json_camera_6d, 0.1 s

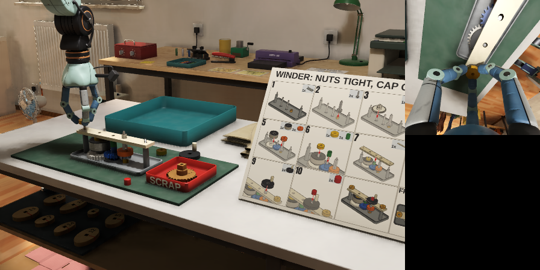R -312 -43 1274, 1 95 31, -60 25 -76, 22, tips 0 -19 146, 17 10 146, -16 9 147. Base. Camera 460, -1 -95 -31
{"arm": {"position": [-0.312, -0.043, 1.274], "rotation": [0.797, 0.174, -0.578, -0.603, 0.253, -0.757], "gripper": 0.022, "thumb": [0.000, -0.019, 0.146], "index": [0.017, 0.010, 0.146], "middle": [-0.016, 0.009, 0.147]}, "base": [0.000, 0.000, 0.000]}

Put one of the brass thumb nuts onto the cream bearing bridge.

{"arm": {"position": [-0.312, -0.037, 1.276], "rotation": [0.798, 0.174, -0.578, -0.603, 0.254, -0.756], "gripper": 0.007, "thumb": [0.000, -0.014, 0.144], "index": [0.008, 0.005, 0.142], "middle": [-0.007, 0.005, 0.142]}, "base": [0.000, 0.000, 0.000]}
